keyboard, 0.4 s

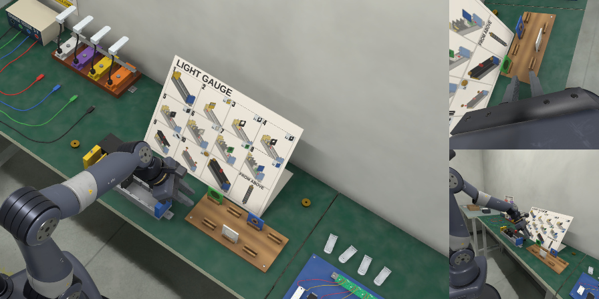R 39 1430 861, 63 77 -3, -4 0 -100, 24. Base. Camera 1536, 8 81 58, 100 -9 0

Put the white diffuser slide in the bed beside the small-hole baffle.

> d50 f2 s25 e16 j1
